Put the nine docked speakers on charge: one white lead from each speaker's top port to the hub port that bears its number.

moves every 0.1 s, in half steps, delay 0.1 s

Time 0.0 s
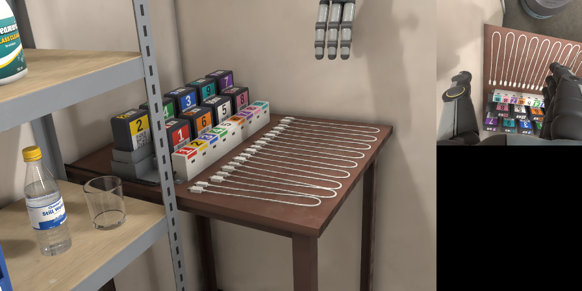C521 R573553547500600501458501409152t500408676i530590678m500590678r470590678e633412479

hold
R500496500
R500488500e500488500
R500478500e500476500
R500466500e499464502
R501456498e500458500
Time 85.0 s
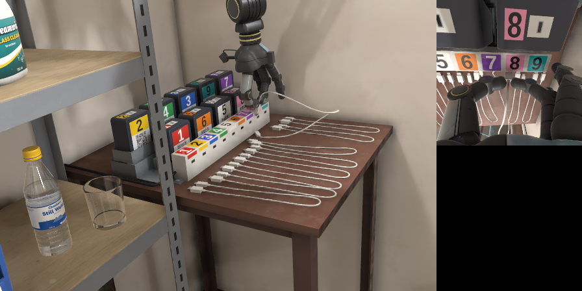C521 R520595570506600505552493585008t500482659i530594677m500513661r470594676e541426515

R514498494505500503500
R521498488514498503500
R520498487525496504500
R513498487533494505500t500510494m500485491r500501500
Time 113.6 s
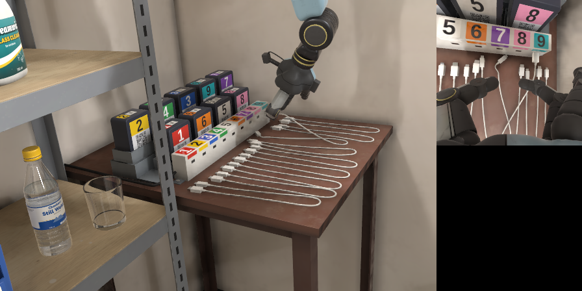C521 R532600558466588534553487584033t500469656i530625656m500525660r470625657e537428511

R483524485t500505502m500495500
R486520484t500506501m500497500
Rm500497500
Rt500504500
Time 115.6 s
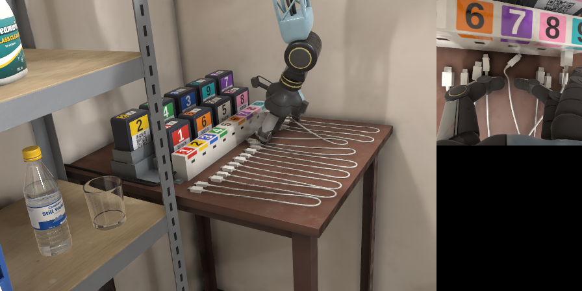C521 R526615558469589533552487584016t500479658i530623658m500519660r470623658e532442510

R498502526
R499502524
R499502520
hold
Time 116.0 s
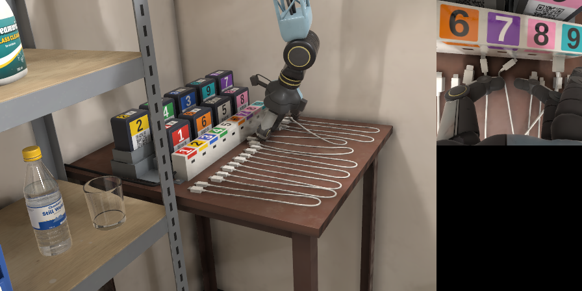C521 R526615562469589532552487585016t500479658i530623658m500519660r470623658e533442512

hold
hold
hold
Rt500499501
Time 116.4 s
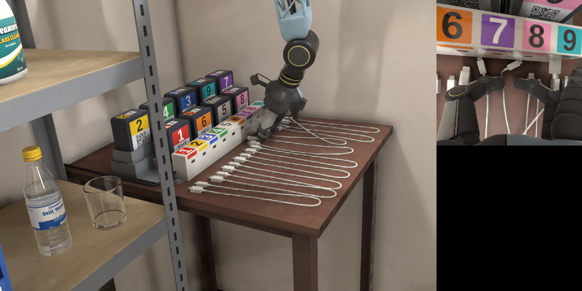C521 R526615563469589532552487585016t500480657i530623658m500519660r470623658e534442513

hold
hold
R506502496
R513502491
R523502485
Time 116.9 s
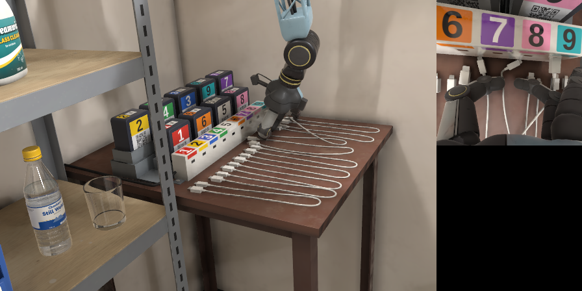C521 R527615563469589533552487585016t500480658i530623658m500519660r470623658e534442513

R529502481
R534504481
R531504482
R529502483
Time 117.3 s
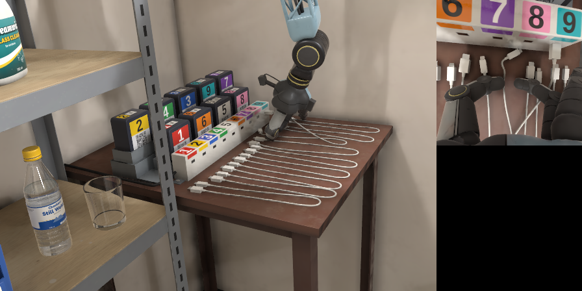C521 R532615560469589533552487584016t500480658i530623658m500519660r470623658e534442513

R521502486t500499502e492506494
R513502493e492506494
Re494506495
Rt500498501
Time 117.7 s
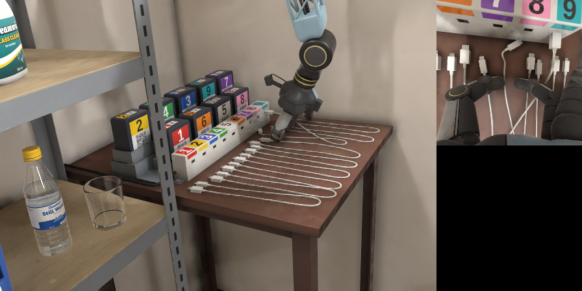C521 R535615558469589533552487584016t500480658i530623658m500519660r470623658e534443513

hold
hold
R502504496
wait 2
Rt500503500m500496500
R500504496t500505500m500495500
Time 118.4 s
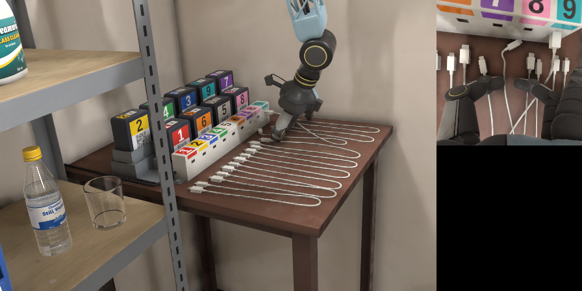C521 R535615558469589533552487584016t500479658i530623658m500518660r470623658e534443512

Rm500495500
R500504496t500504500m500495500
Rt500503500m500495500
Rt500503500m500495500
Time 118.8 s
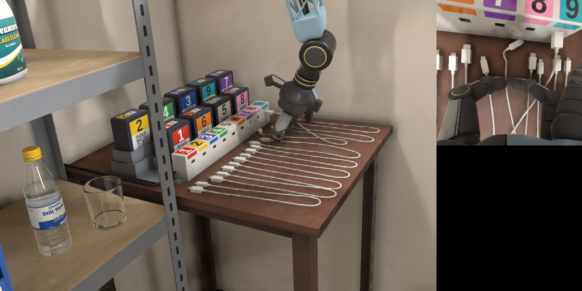C521 R535615557469589533552487584005t500484658i530623658m500512660r470623658e533443512

Rt500503500m500495499
R503502499t500504500m500495499
R505496498t500504500m500495500
R512490495t500504500m500495500
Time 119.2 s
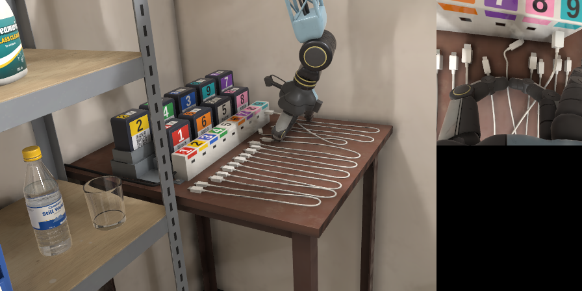C521 R535615557469589533552487584000t500487658i530623658m500508660r470623658e533443512

R521488488t500504500m500495500
R529490481t500505500
R538494477t500506499
R539498475
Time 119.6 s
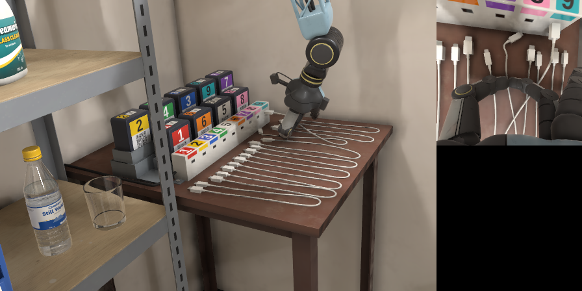C521 R541613554469589533552487584000t500489660i530623658m500507663r470623658e534441512

R538502478t500502498m500499497
R529504483t500501498m500500497
R516504490m500499497e496508498
Rt500502498i500500499m500496497r500500499
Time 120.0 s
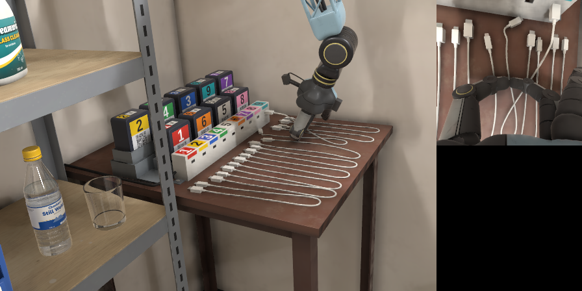C521 R547614550469589533552487584000t500489659i530623658m500509661r470623658e535443513

Ri500497502r500497502
Ri500496503r500496503
Ri500498502r500498502
Ri500501499r500501499
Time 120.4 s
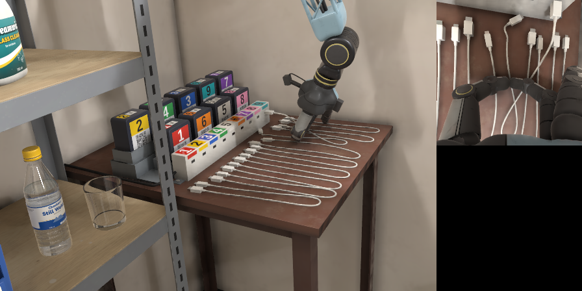C521 R547614550469589533552487584000t500489658i530615665m500509661r470615665e534443513

Ri500502498r500502498
R495484497t500500499i500503498m500498498r500503498
R485456490t500496499i500505496m500503499r500505496
R465440480501500498500t500491500i500509493m500509500r500509493
R445444472503500495500t500490500i500509492m500510500r500509492
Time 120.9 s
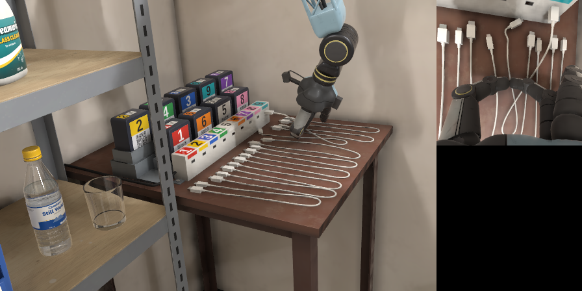C521 R545608549469589533552487584000t500488658i530616664m500510660r470616664e533435510

R438462471506498487500i500505496r500507493
R448476479510496476500i500504496r500504496e431474410
R463486484513496469500m500501500e424486397
R470488488515498465500e424496388
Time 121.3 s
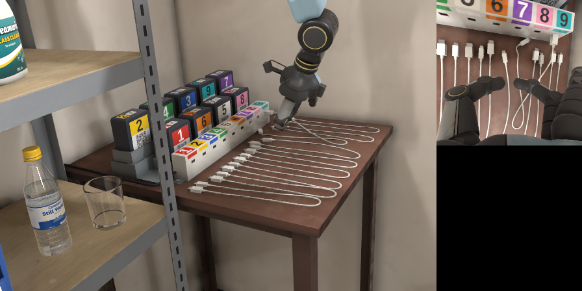C521 R534601544478590537549477584017t500479658i530623658m500519660r470624657e520429493

R465488485509498464500t500500501e431498387
R456484485498500463500t500501500m500499500
R454480484487502467500
R460482487476502477500
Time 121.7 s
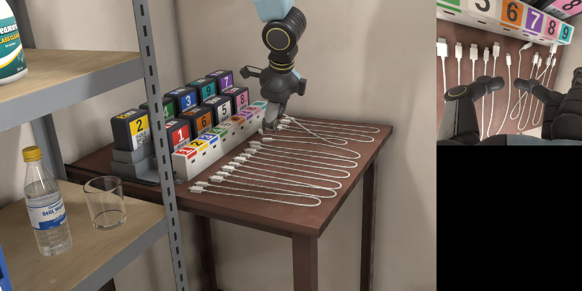C521 R528599541497592540541465584017t500479658i530624657m500519660r470625657e511428478

R467486490470502485500
R470488496466500492500
R471492495464500496500e586470610
R475494496462500501500e591484613
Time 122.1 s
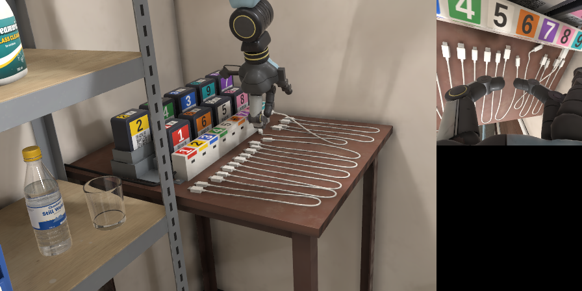C521 R522596538509597523538475589015t500479658i530624657m500518660r470625657e519419487

R479500496462500505500e594500612
R482506500461498507500e594514607
R486514502461498507500e592532602
R492518503460498509500e591550599
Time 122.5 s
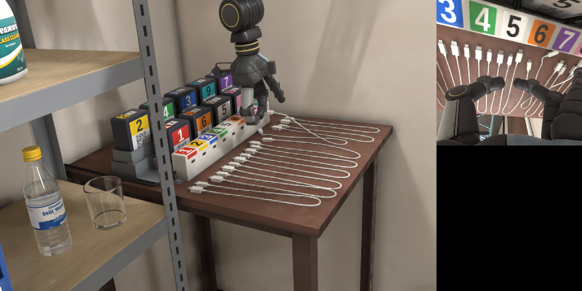C521 R517596536508600495537501593015t500480658i530624657m500518660r470625657e539420511

R498522504462498508500e587558590
R499524506467500508500e574564575
R500528504474500507500
R501528503485500504500
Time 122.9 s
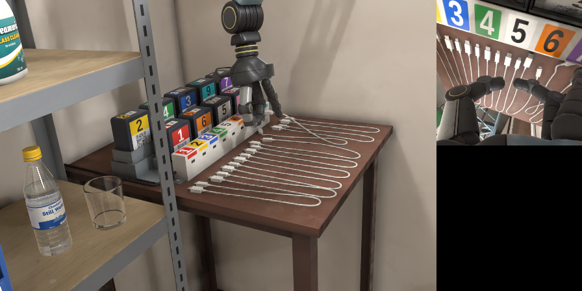C521 R516600536504597474536523591015t500480658i530624657m500518660r470625657e550428523

R502524501
R500520500
R500518500
hold
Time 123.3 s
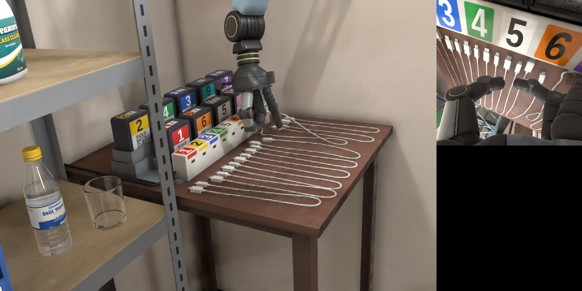C521 R516605537503595468535529589015t500480658i530625657m500518660r470625657e554436527

R503504499i500499501
R507504495497500501500
R514502489
R524502483
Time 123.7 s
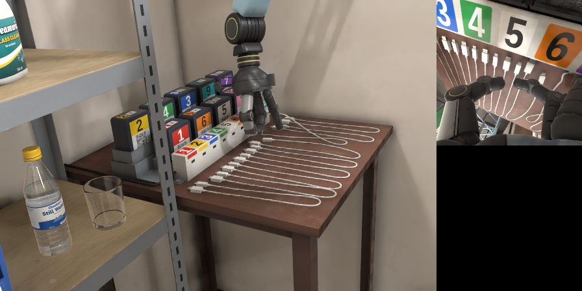C521 R516606536503595469535528589015t500480658i530625656m500518660r470625657e553436526

R532502476
R538502472
R542502470i500497503
R536500473
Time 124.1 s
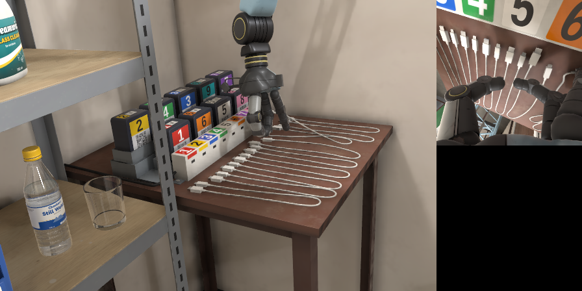C521 R521606532502595469535528589015t500480658i530626655m500518660r470625657e555433527

R525500481i500496504
R513502491
R506500496i500496504
R503492499i500498502
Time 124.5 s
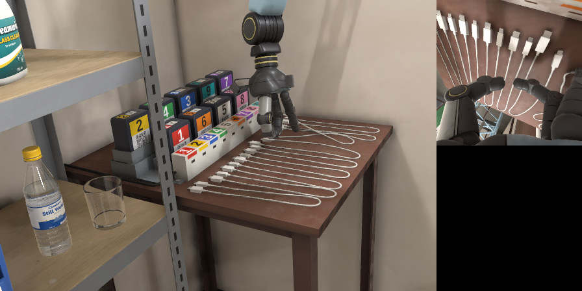C521 R527606529502595469535528589015t500480658i530626656m500518660r470625657e557431528

R501482498498504499500
R501476503504512500500i500499501
R503474508511520501500
R505478512516526499500i500500499
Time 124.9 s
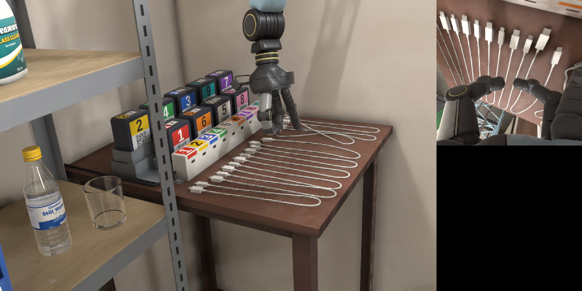C521 R527602529501596471539526588015t500480658i530624658m500518660r470625657e558426527

R506484514521530499500
R506490519522532500500i500501498
R508492520522534500500i500505496
R507494521522534500500i500505496
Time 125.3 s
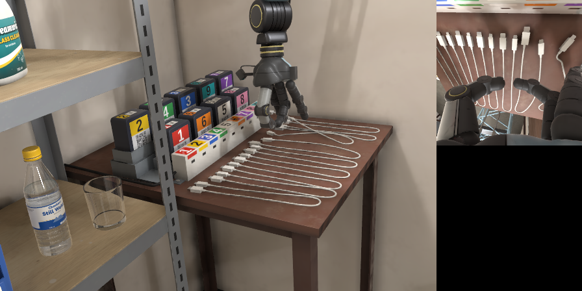C521 R528599532496599484557515580015t500480658i530620661m500518660r470625657e555420523

R505496521523534498500
R505496521523534498500
R505496521523534498500
R508496520523532498500
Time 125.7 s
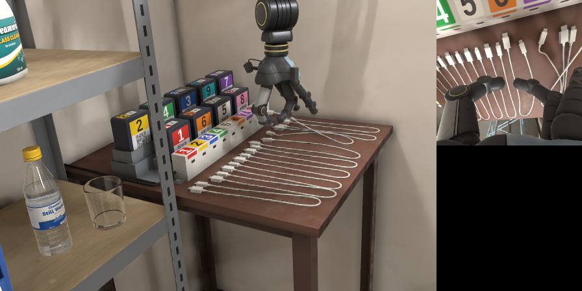C521 R529598537495600499573505568015t500480658i530624657m500518660r470625657e550417518

R505496521523532498500
R505498521523534498500
R505498521522534500500
R506500519524532501500
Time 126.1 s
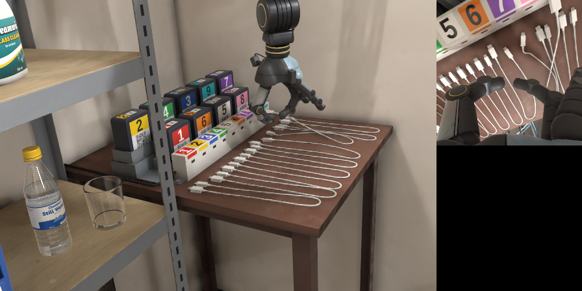C521 R531598542497598517589494546015t500480658i530625657m500518660r470625657e540416510

R505502521525532499500
R504506518523534498500
R500508518523534498500
R501514516523534498500e418544421
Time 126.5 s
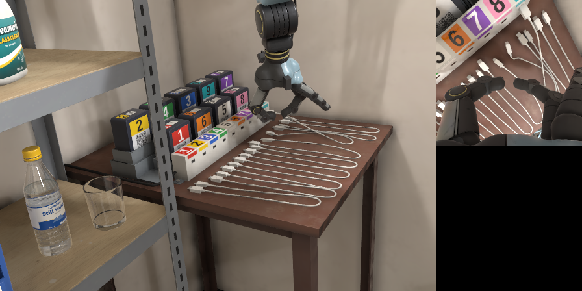C521 R532598546503595532597489522015t500480658i530625657m500518660r470625657e529420500

R499520511521530497500e419554420
R496528504517522497500e437556437
R496532503512514499500e458550459
R502522501e478532478
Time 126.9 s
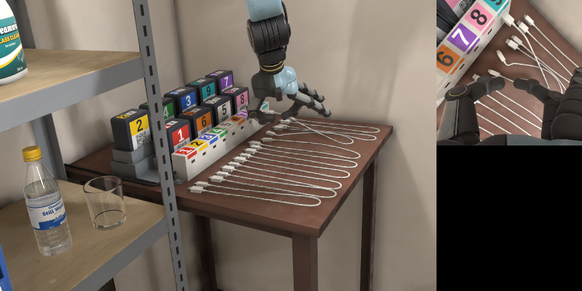C521 R531602549511590543599487502015t500480658i530625657m500518660r470625657e517431488

R500508500e491512491
Re497500496
hold
hold
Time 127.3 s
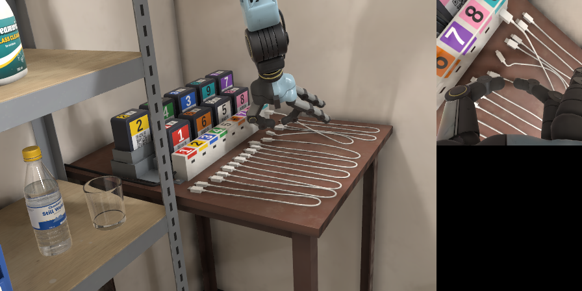C521 R531604549511589544599487501015t500480658i530625657m500518660r470625657e515432487

hold
R498506513500486500500t500499500m500501500
R496514522500474500500t500498500m500502500
R496520531500466500500
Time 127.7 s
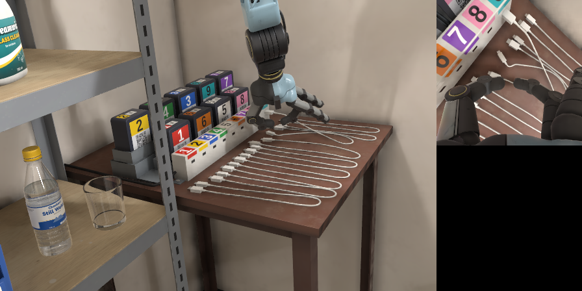C521 R531606551508589545599487509016t500479658i530625657m500519660r470625657e519432492

R494520530499464502500
R495518529499464502500
R495518529499468502500
R496522527499478502500
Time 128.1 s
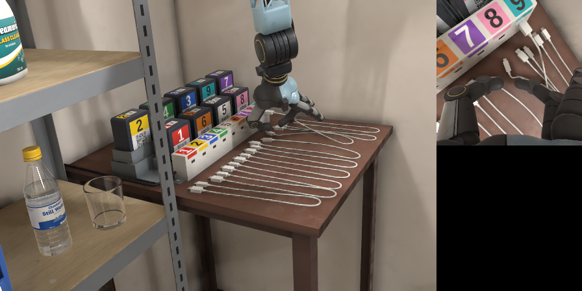C521 R530609556498589545594487530019t500478658i530625657m500520660r470625657e526434502

R496524522500488500500
R498524513
R497520505
R499516502
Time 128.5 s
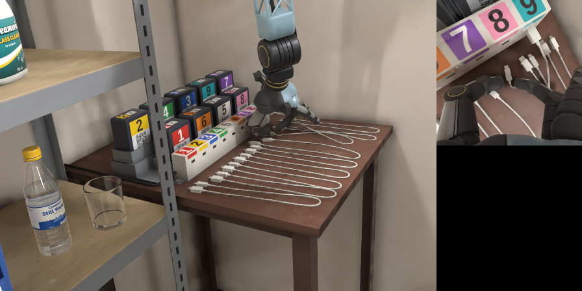C521 R529614560495589545592486537019t500478658i530625657m500520660r470625657e530439508

R500512500
R500508500
Rt500499501
hold
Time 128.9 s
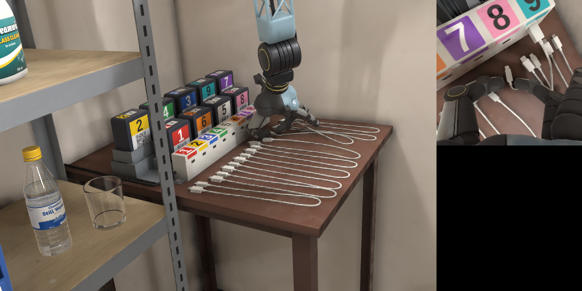C521 R528615560494589545592487537018t500479656i530625657m500520660r470625657e531440509

Rt500498502
Rt500498503
hold
hold
Rt500502502m500496500
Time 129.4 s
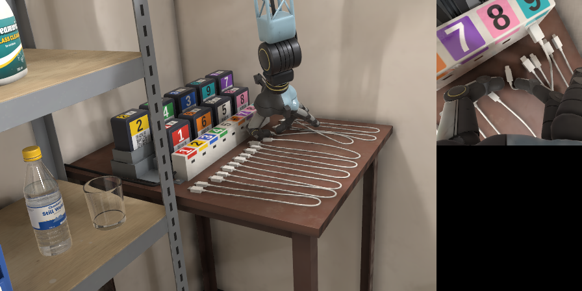C521 R528615560494589545592487537018t500479657i530625657m500520660r470625657e531440509

Rt500504501m500495500
Rm500495500
Rt500503501m500495500
Rt500503501m500495500
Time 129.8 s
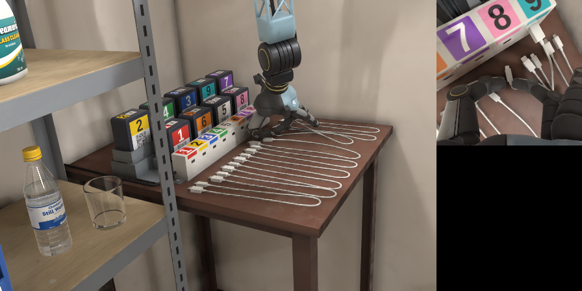C521 R528615560494589545592487537009t500482657i530625657m500515660r470625657e531440509

Rm500495500
Rt500503501m500495500
Rt500502498i500498501m500492495r500497503
Rt500507495i500495504m500484489r500494505
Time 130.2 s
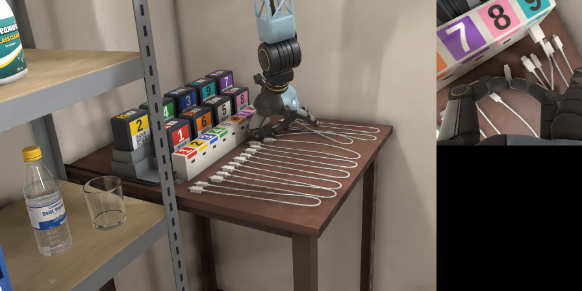C521 R528615560494589545592487537005t500484657i530624657m500512661r470624657e531440509

Rt500512492i500493506m500479484r500493506
Ri500492506m500479486r500492506
Rt500513494i500492506m500478486r500492506
Ri500492506r500492506
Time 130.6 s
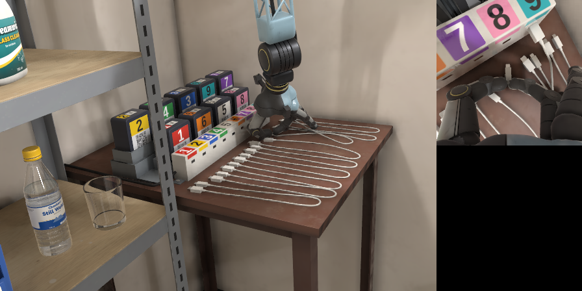C521 R528615560494589545592487537005t500483656i530615664m500511660r470616664e531440509

Ri500492505r500492505
Rt500514493i500492505m500477485r500492505
Ri500492505r500492505
Ri500492505r500492505
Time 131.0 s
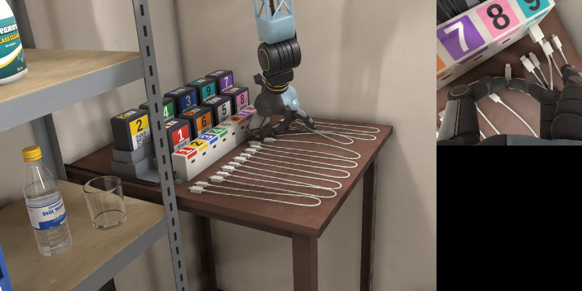C521 R529615560495589545592486537004t500483657i530607670m500511661r470613666e530440508

Ri500492505r500492505
Rt500514492i500493504r500492505
hold
hold
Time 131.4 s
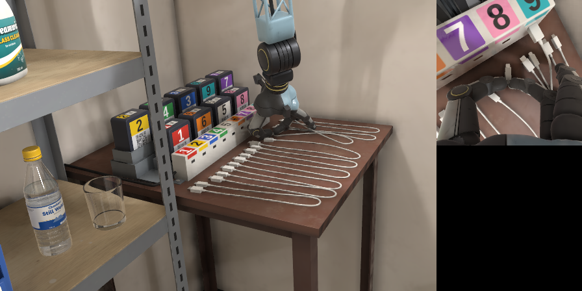C521 R529615560495589545592486537004t500484657i530598675m500511661r470611667e530440508

R503496499
R503486499499498502500
R502476501494492499500t500515492i500499500m500476484r500492505
R499470502488486492500t500513493m500478486r500492505
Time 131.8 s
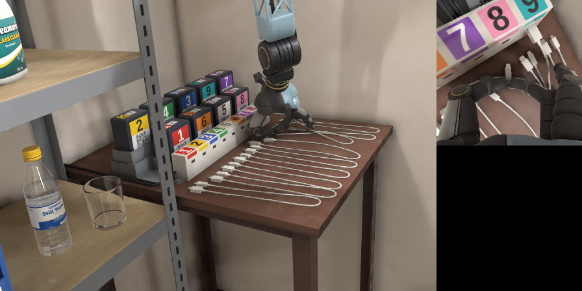C521 R529613560495590544591486540004t500484658i530597676m500511661r470605671e531437509

R498470504482480487500t500511494i500498500m500481488r500491504
R494470504479476485500t500510494i500497501m500483489r500491504
R495472506477476484500t500512493m500481488
R494470508477476484500t500513492i500499500m500479486
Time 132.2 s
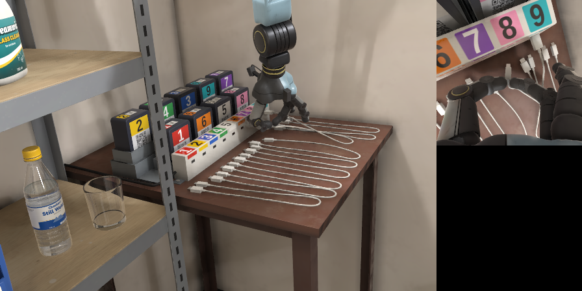C521 R528607561498595531582484555004t500484658i530594676m500511661r470595676e533430509

R492472507478476482500t500512493m500480487
R489472508478474482500t500510494i500499500m500483489r500498501
R487474507478474482500t500512493i500500501m500481488r500499501
R488476510477476484500t500509495i500499501m500486491r500498501
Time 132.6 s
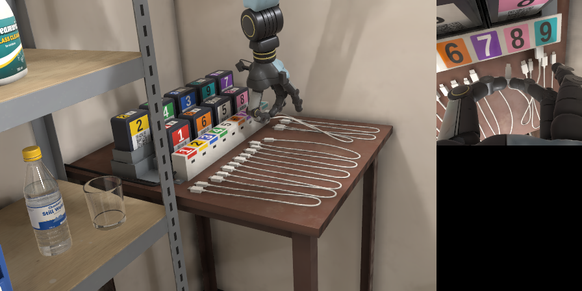C521 R527601562506598516569484571004t500484658i530593676m500511661r470594676e534427508

R483480512477476484500t500508496m500487492r500499500
R480484513479478485500i500500499r500501500
R478490513482480487500i500501499m500488493r500501500
R477492515489486490500
